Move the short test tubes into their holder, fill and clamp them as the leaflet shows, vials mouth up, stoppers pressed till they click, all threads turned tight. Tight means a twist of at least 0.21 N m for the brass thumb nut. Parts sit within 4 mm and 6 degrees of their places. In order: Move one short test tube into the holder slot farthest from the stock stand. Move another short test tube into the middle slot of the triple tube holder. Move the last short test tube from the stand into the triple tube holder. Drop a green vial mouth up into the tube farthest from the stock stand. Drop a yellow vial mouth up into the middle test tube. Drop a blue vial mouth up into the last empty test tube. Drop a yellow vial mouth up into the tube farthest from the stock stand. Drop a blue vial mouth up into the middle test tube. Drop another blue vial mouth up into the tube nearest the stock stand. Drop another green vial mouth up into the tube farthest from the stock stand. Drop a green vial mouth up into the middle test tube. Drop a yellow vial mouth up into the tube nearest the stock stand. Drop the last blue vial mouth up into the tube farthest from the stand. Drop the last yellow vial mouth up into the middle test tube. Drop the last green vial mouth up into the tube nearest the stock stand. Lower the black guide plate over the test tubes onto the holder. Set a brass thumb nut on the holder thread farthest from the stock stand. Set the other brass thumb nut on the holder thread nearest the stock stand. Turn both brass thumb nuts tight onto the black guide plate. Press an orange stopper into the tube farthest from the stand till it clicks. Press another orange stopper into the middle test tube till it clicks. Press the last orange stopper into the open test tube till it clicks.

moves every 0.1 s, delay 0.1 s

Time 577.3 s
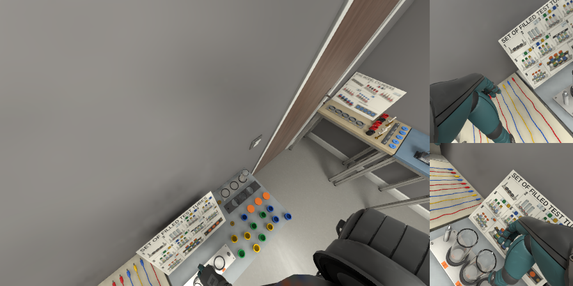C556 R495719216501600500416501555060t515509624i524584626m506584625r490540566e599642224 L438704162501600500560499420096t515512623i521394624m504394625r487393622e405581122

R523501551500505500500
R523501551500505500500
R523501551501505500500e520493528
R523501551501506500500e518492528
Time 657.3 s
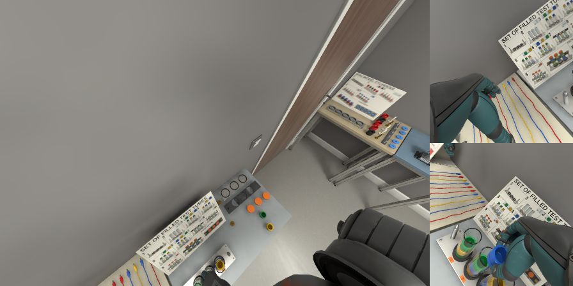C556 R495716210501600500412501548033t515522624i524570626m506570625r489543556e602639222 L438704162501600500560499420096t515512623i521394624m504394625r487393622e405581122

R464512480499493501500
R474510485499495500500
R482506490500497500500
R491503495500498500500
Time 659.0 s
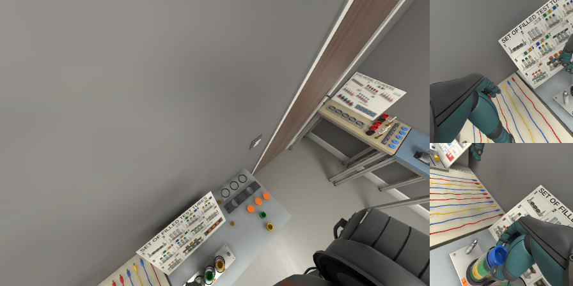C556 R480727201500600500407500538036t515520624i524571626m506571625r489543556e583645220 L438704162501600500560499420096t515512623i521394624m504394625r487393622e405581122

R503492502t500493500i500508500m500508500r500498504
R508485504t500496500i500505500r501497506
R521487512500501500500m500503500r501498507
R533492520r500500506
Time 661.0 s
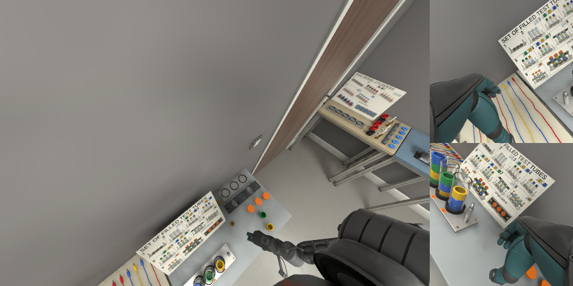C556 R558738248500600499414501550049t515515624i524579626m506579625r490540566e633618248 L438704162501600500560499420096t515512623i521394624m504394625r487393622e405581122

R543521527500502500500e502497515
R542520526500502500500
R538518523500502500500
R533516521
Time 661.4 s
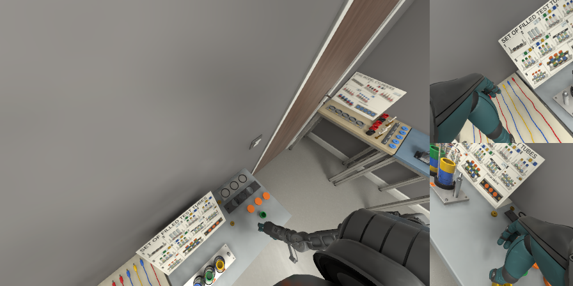C556 R576746260501600499415501552049t515515624i524579626m506579625r490540566e634616254 L438704162501600500560499420096t515512623i521394624m504394625r487393622e405581122

R525512515500501500500
R517508510
R509504504
hold
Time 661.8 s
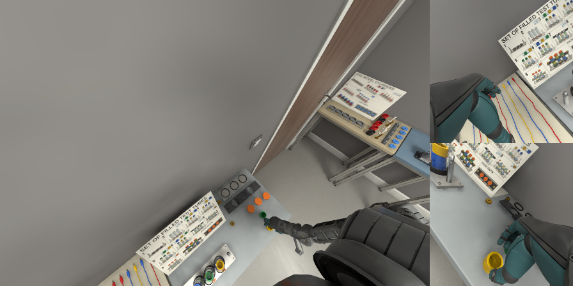C556 R586751266500600499415501553049t515515624i524579626m506579625r490540566e632617261 L438704162501600500560499420096t515512623i521394624m504394625r487393622e405581122

hold
hold
R500505500
R500511500
R499515500
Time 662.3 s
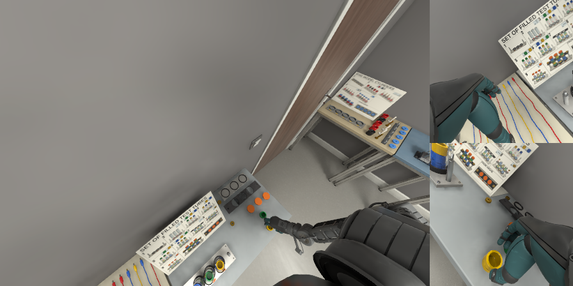C556 R587752266501600499416501554049t515515624i524579626m506579625r490540566e631618261 L438704162501600500560499420096t515512623i521394624m504394625r487393622e405581122

R499516500t500505500i500494500m500495500
R500513500
R500508500t500505500i500494500m500495500
Rt500504500i500494500m500495500
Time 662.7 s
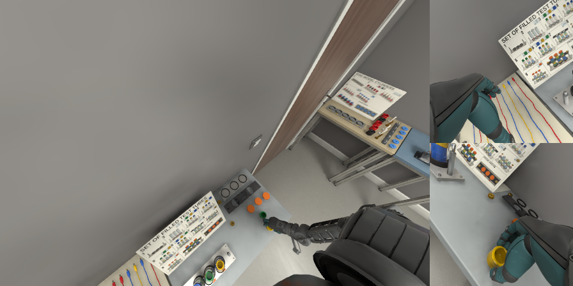C556 R586758266500600499415501553042t515518624i524574626m506575625r490540566e627623260 L438704162501600500560499420096t515512623i521394624m504394625r487393622e405581122

Rt500504500i500494500m500495500
Rt500501500i500496500m500495500
R501500500i500497499m501500500
Rt501507499i499496499m500499499
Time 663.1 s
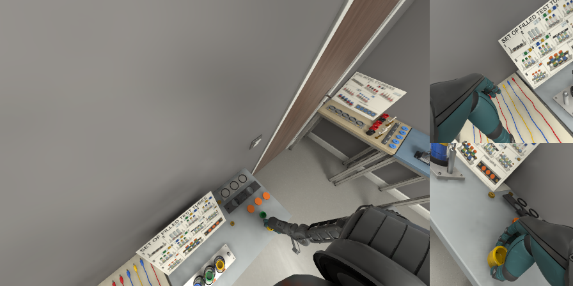C556 R586759266501600499415501553035t515519625i524569626m506571625r490540566e627624260 L438704162501600500560499420096t515512623i521394624m504394625r487393622e405581122

R500498500t501513497i499494498m500497498r500500497
R499490500t501515497i499493498m500495498
R497482498r500500497
R487477492i499491499m500494499r500500497
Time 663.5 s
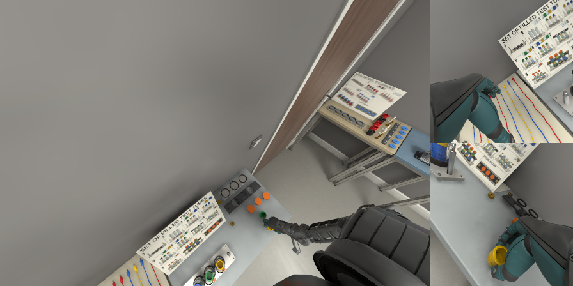C556 R586757266501600499415501553034t515521624i524569625m506571625r490540563e628622260 L438704162501600500560499420096t515512623i521394624m504394625r487393622e405581122

R474475485
R463476479500501500500i499492498r500501497e509492473
R458478476
R457479474r500501497
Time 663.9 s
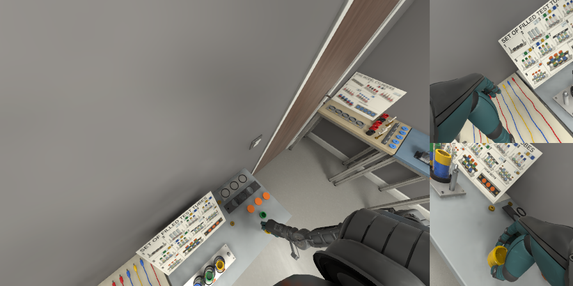C556 R576747260501600499416501554033t515521624i524569626m506570625r490541560e633617254 L438704162501600500560499420096t515512623i521394624m504394625r487393622e405581122

R456479475
R457479476
R456480476r500501498e494508493
R457480475
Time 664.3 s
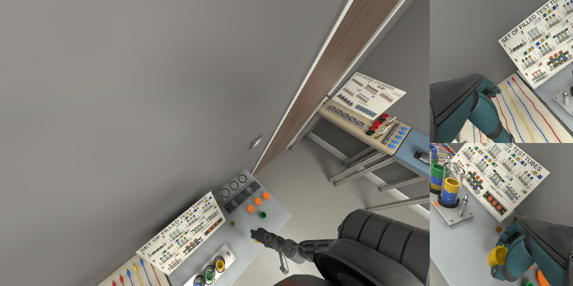C556 R558738249501600499416501554033t515521624i524569626m506570625r490542557e633618244 L438704162501600500560499420096t515512623i521394624m504394625r487393622e405581122

R456479475
R457479474
R457480475
R457480475e483516485
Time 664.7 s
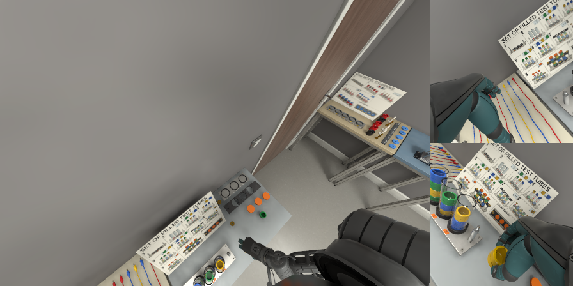C556 R539729238501600499416501554033t515521624i524569626m506570625r490543556e628623239 L438704162501600500560499420096t515512623i521394624m504394625r487393622e405581122

R456480475
R455484475
R454489473
R454496474
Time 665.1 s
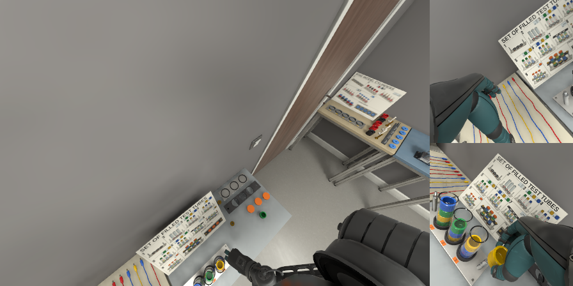C556 R520721228501600499416501554033t515521624i524569626m506570625r490543556e620630231 L438704162501600500560499420096t515512623i521394624m504394625r487393622e405581122

R454500474
R458502476t502514497e464516482
R464503479
R474503485
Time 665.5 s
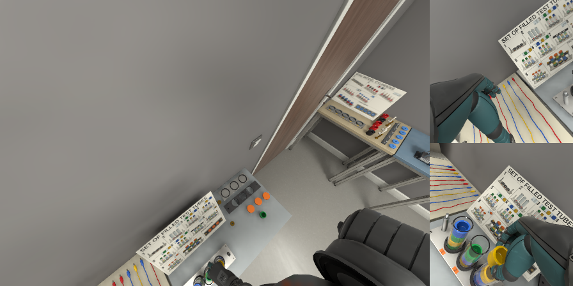C556 R501721216501600499416501554033t515521624i524569626m506570625r490543556e604638221 L438704162501600500560499420096t515512623i521394624m504394625r487393622e405581122

R483501489
R492500495
hold
hold
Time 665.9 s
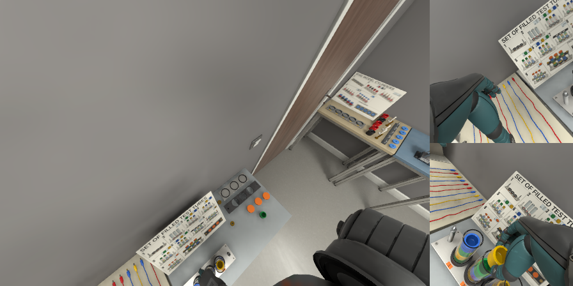C556 R493721212501600500416501554033t515521624i524569626m506570625r490543556e596640217 L438704162501600500560499420096t515512623i521394624m504394625r487393622e405581122

hold
R500505500
R500510499501500500500
R499512499
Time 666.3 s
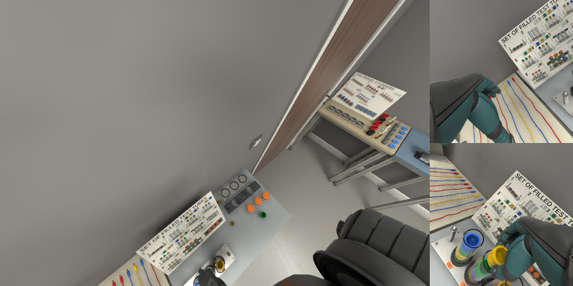C556 R493723212500600500416501554033t515521624i524569626m506570625r490543556e596640217 L438704162501600500560499420096t515512623i521394624m504394625r487393622e405581122

R500510500501500500500t501510499i499494499m500496499
R500507501t500503500i500498500m500498500
R500505500t500499500i500501500m500501500
Rt500497500i500503500m500503500
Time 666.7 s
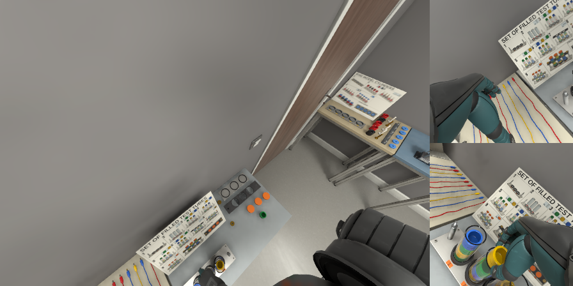C556 R492726212500600501416500554035t515520625i524569626m506571626r490543556e594641217 L438704162501600500560499420096t515512623i521394624m504394625r487393622e405581122

R501500500t500496500i500505500m500506500
R505494502t500493499i500509499m500509500r500498504
R509488507500501500500t500497500i500507500m500508500r500497506
R520489517500503500500m500503500r500498508
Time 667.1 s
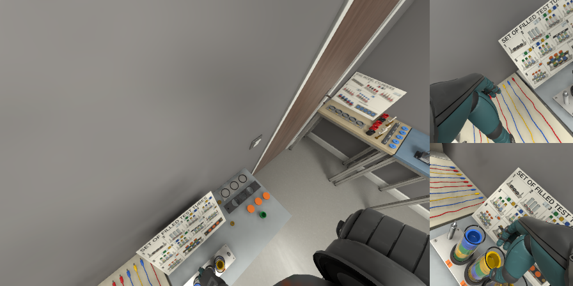C556 R494725212500600501416500554048t515514624i524577625m506578625r490541558e595641218 L438704162501600500560499420096t515512623i521394624m504394625r487393622e405581122

R530494525500505500500
R538498531500507500500r500500504
R540501533500508500500e531487517
R540504534500509500500e529487518
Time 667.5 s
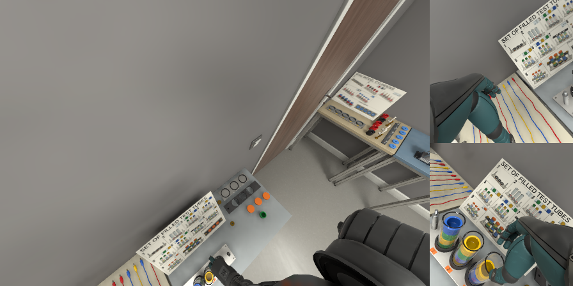C556 R507723223500600501421500561050t515515625i524579626m506579625r490540565e606637221 L438704162501600500560499420096t515512623i521394624m504394625r487393622e405581122

R540508534500510500500
R540513533500510500500
R540516532500511500500
R539517533500511500500r500500501
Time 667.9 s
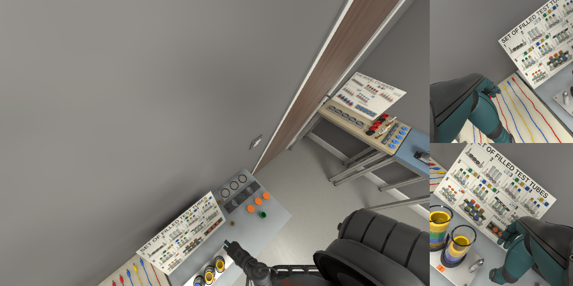C556 R524727238500600500430500572050t515515625i524579626m506579625r490540565e617631228 L438704162501600500560499420096t515512623i521394624m504394625r487393622e405581122

R539518532500511500500e513492510
R539518533500511500500e511493511
R539518532500511500500e509493509
R539517532500511500500e507494507
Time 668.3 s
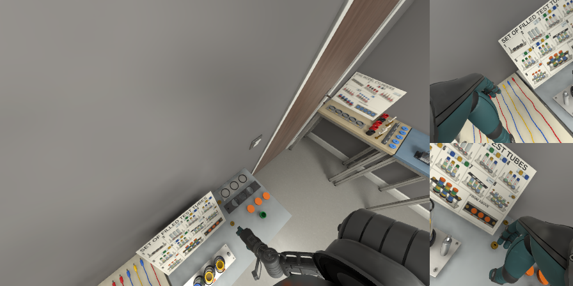C556 R541734252500600499443501582050t515515625i524579626m506579625r490540566e623627232 L438704162501600500560499420096t515512623i521394624m504394625r487393622e405581122

R538517532500511499500e506495507
R539517532500511499500e505497508
R539518532500510500500e504498508
R539518532500509500500e503499508
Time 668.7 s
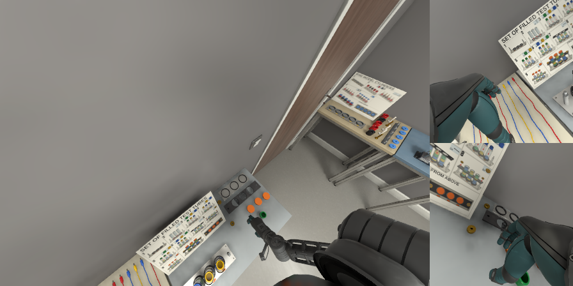C556 R557742266500600499457501590050t515515625i524579626m506579625r490540566e626625235 L438704162501600500560499420096t515512623i521394624m504394625r487393622e405581122

R538517531500508500500e501499509
R534515529500506500500e500500509
R529513525500505500500e499502507
R522510518e499502505
